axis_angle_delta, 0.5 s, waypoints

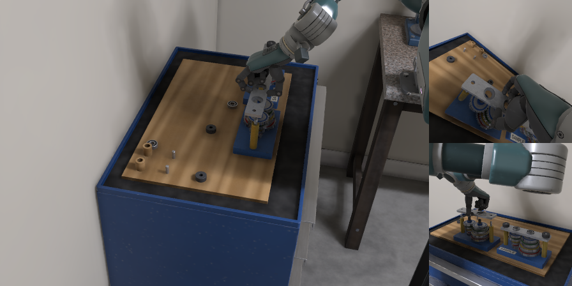R 427 -125 128, 1 0 -100, 100 0 1, 20, tips 17 23 107, 17 71 107, 6 45 62, -10 43 56, -22 42 50. Base. Camera 334 950 831, 14 -77 -62, -98 -21 3

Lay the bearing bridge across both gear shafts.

position: -0.6 0.0 -0.5; rotation: 0.63 0.65 0.43 1.8; gripper: 0.4; thumb: 0.1 1.4 -0.5; index: 0.2 -1.4 -0.5; middle: 0.0 0.0 0.0; ring: 0.0 0.0 0.0; little: 0.0 0.0 0.0
base: 0.0 0.0 0.0
